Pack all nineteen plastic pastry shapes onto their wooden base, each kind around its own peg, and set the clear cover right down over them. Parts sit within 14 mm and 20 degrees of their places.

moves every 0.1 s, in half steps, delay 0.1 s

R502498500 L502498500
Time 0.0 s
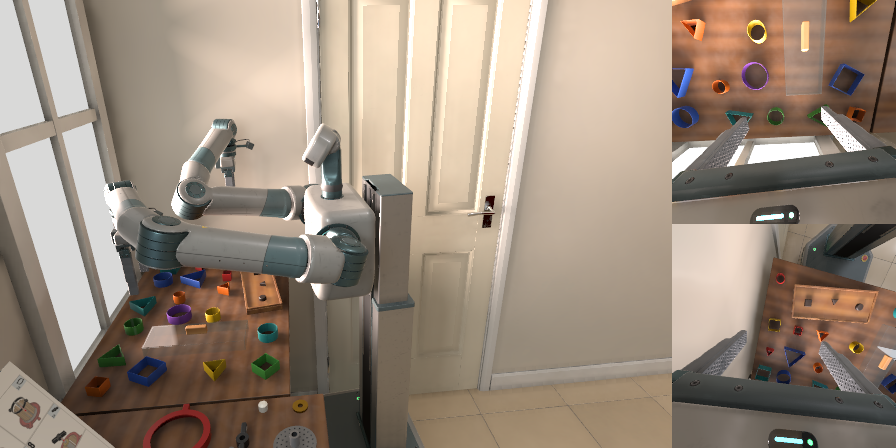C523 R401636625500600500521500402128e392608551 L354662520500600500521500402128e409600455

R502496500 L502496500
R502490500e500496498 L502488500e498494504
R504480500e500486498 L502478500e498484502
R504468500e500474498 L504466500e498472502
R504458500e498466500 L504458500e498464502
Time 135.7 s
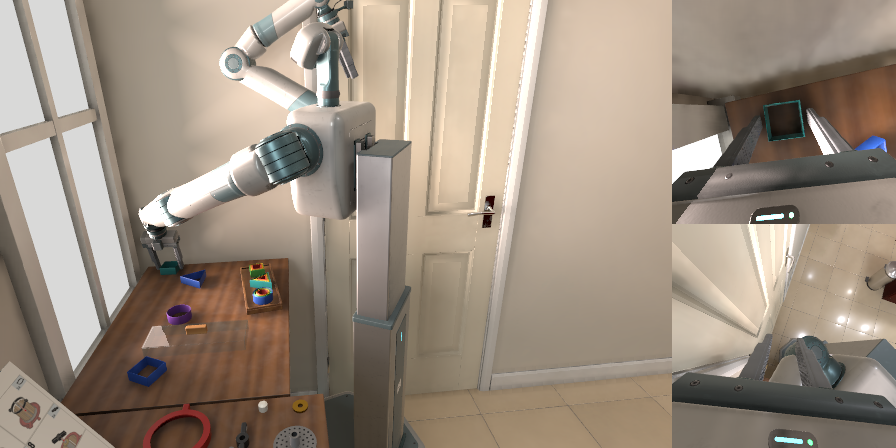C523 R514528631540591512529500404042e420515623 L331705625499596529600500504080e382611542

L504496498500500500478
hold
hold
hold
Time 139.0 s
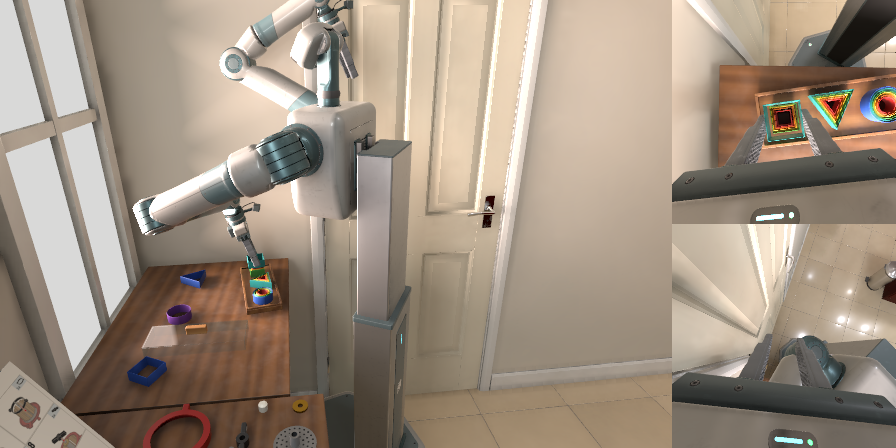C523 R514527631540591512529500404042e420515623 L422691608528596508528500404060e375610524

L504500500
L504504500500498500500
L504514500
L504524498
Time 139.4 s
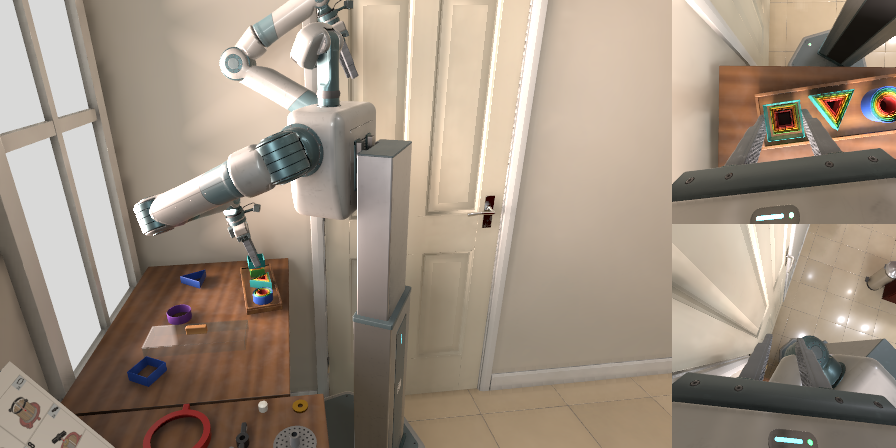C523 R514527631540591512529500404042e420515623 L422692609528596508528500404060e375611525

L502534498
L502538498
L500534500
L502526500502500500510
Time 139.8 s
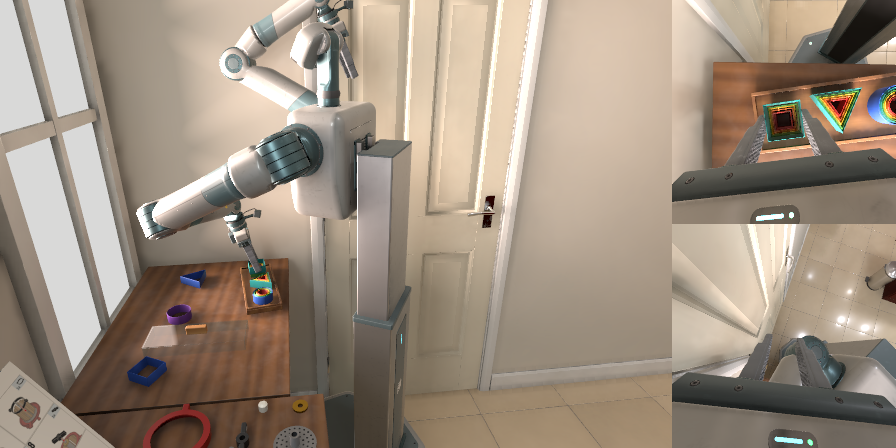C523 R514527631539591512529500404042e420515623 L422698609529595508529500404060e376614525

L502516500
hold
hold
L500492498
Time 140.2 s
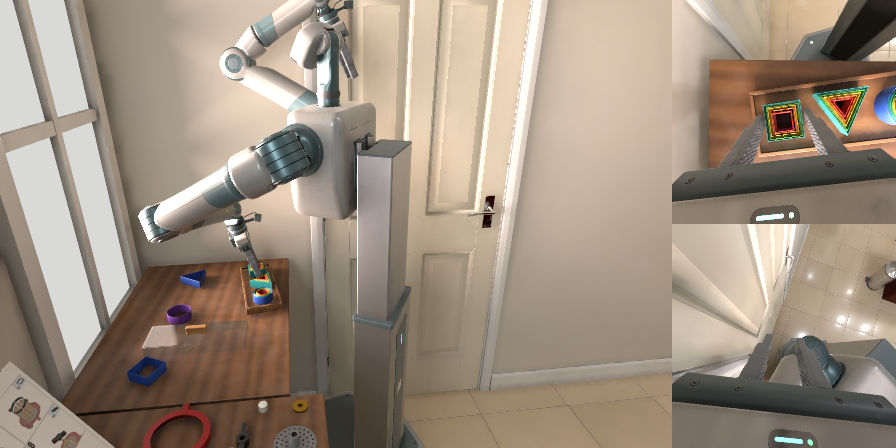C523 R514527631540591512529500404042e420515623 L422701609529595509529500404070e378616524

L502462498
L496432498500502502532
L466426494498514506500
L432440491497528512500
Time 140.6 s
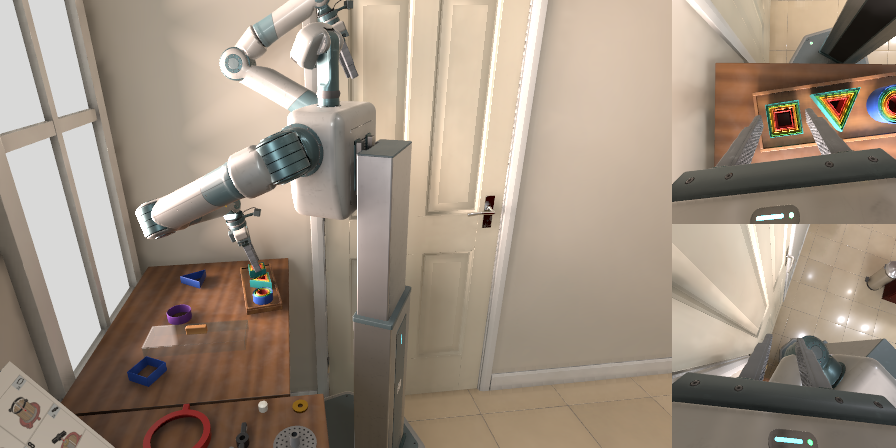C523 R514527631540591512529500404042e420515623 L421694609528596509528501404091e376613524

L403466487497538516500
L389482486497542516500
L383494486497542516500
L379498485499542518500
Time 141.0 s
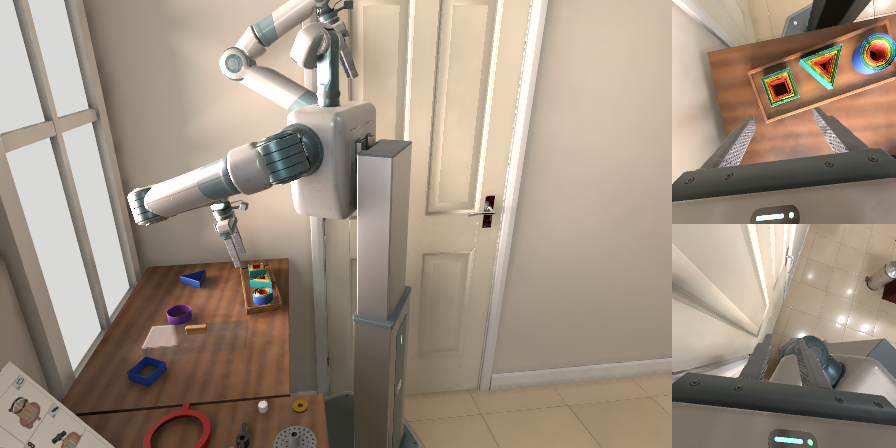C523 R514528631540591512529500404042e420515623 L404688607521598502506501400102e372603525

L381498488501542518500
L381498488503542518500
L383504488503542518500
L384512490505542518500
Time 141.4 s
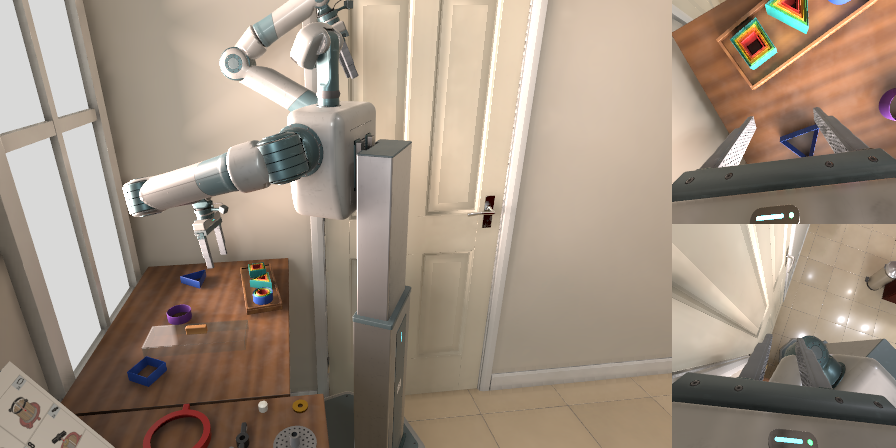C523 R514527631540591512529500404042e420515623 L383688605511599498480500402102e370597525

L400530491505540516500
L422542494505534514500
L456536495503522510500
hold
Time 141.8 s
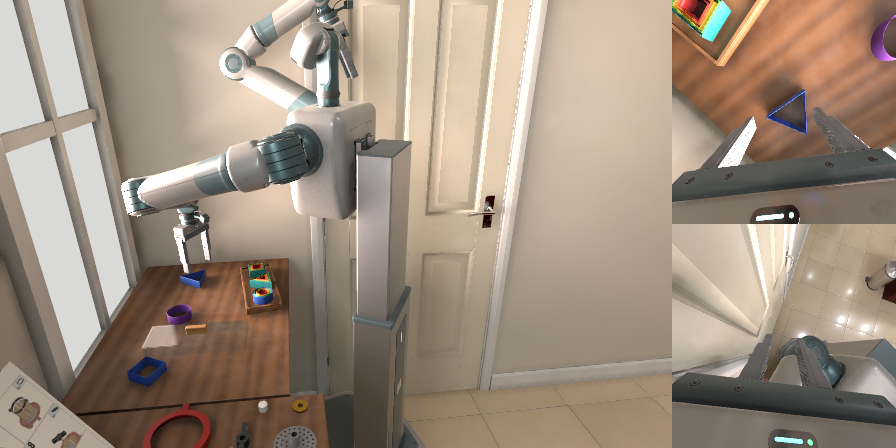C523 R514527631539591512529500404042e420515623 L366693603502600499458500409102e369596524

hold
hold
hold
L502526502500500500497
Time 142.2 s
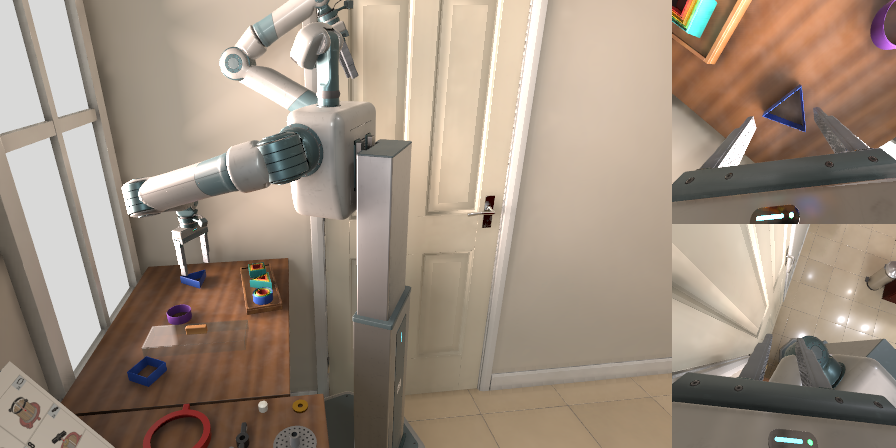C523 R514527631539591512529500404042e420515623 L365695603500600500456500410102e369597524

L502554504500500500496
L504564502
L502550502502500502500
L502528500
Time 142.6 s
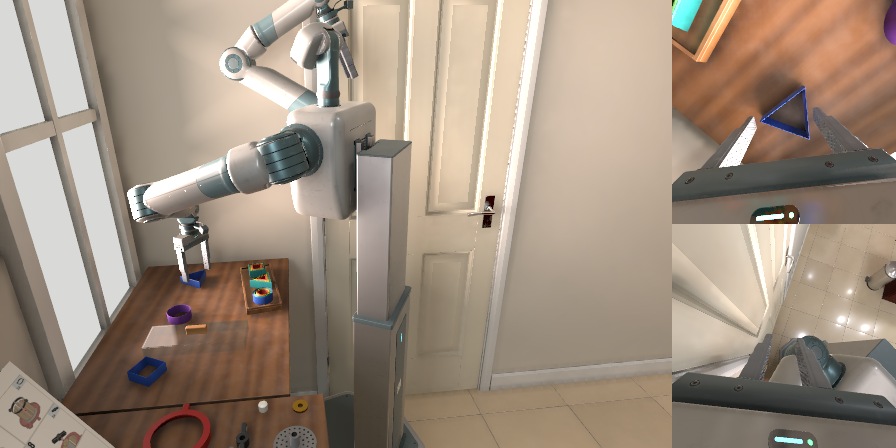C523 R514527631540591512529500404042e420515623 L365703604501600500456500410098e371602526

L502512498502500502497
hold
L502498498500500500497
hold
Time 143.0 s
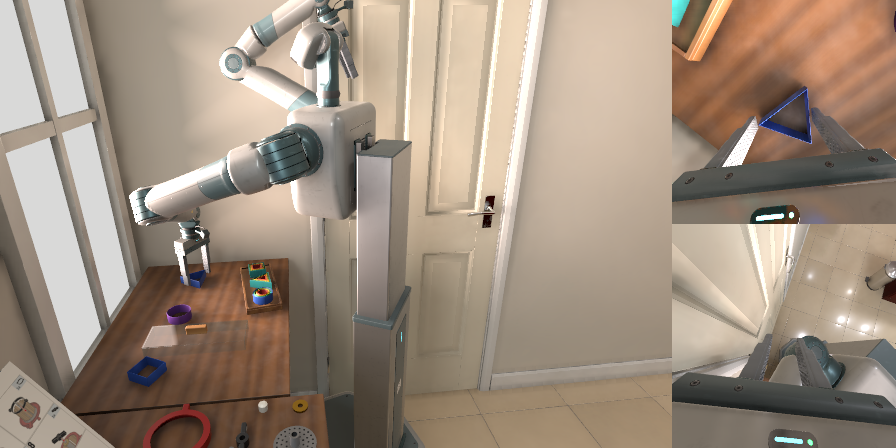C523 R514527631539591512529500404042e420515623 L365706604500600501456500410092e372604526

L502498500500500500497
hold
L502498500500500500497
hold
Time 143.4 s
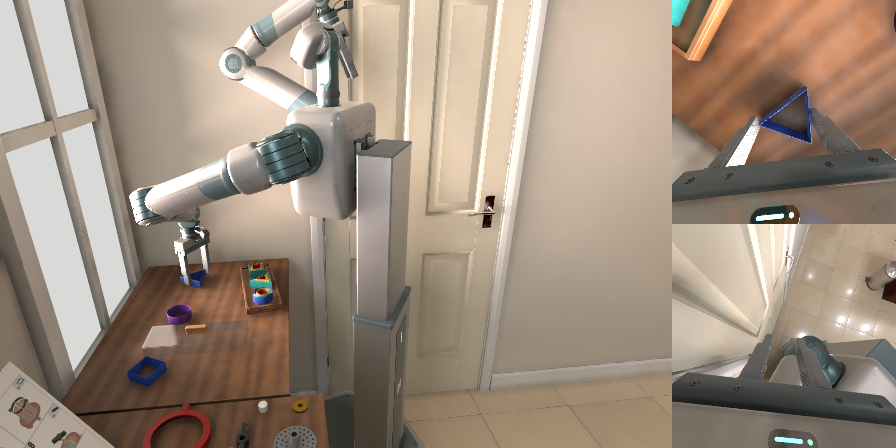C523 R514527631540591512529500404042e420515623 L365706604500600500456500410086e372604526

L502498498500500500497
hold
L502498498500500500497
hold
L502492498
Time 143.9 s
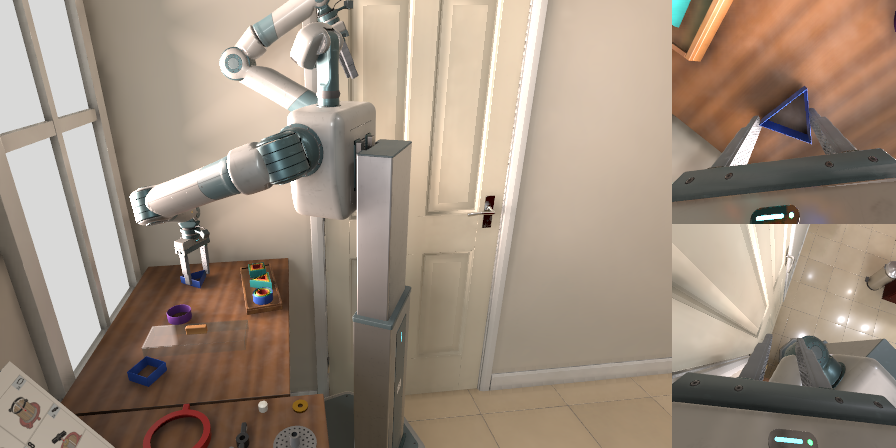C523 R514527631540591512529500404042e420515623 L365706604500600500456500410083e372604526

L502460498
L506426498
L528408494500496500500
L557412488500492500500
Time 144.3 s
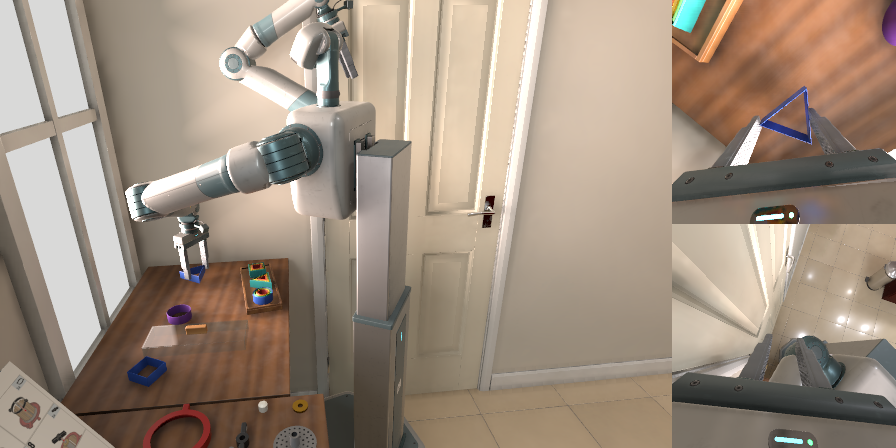C523 R514527631540591512529500404042e420515623 L365698604500600500456500410082e371601525

L588438480500490500500e485466483
L608462478500490500500
L620484474498490500500
L624494473498490498500
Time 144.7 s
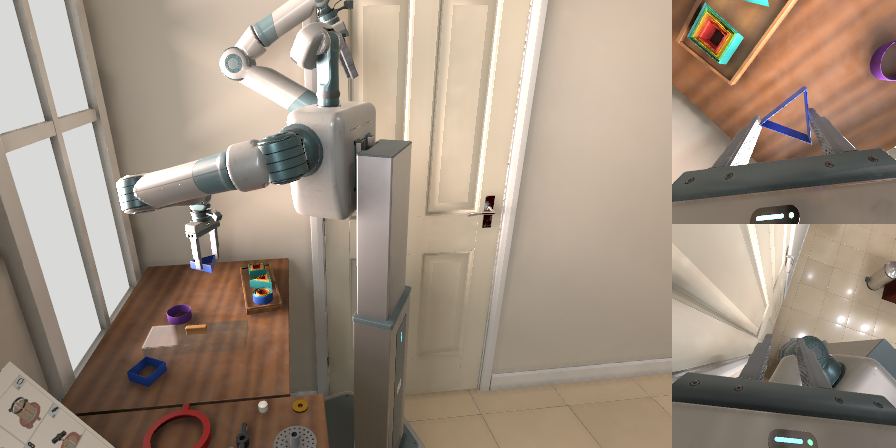C523 R514527631540591512529500404042e420515623 L380688601499600501461500408082e368594521

L626500473498490498500
L624500473500488498500
L624498475500488498500
L624500473500490500500
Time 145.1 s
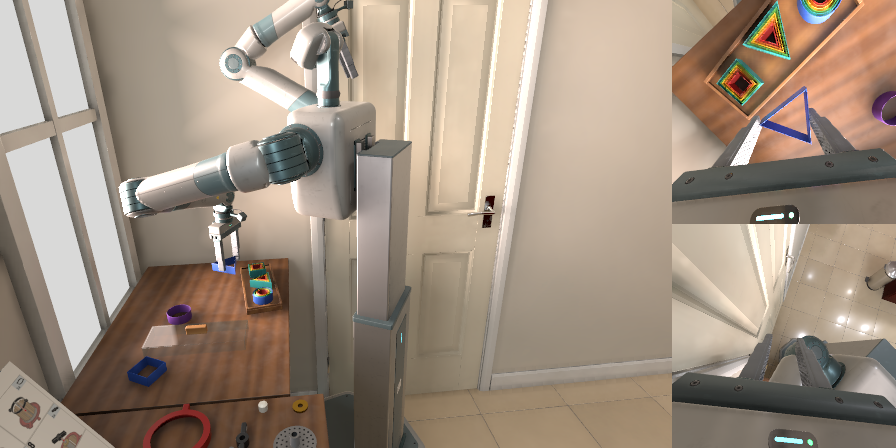C523 R514527631540591512529500404042e420515623 L402688596499600501467500405082e369597521

L624500475500490500500
L620504474498490500500
L606512477498490498500
L587520482500492498500
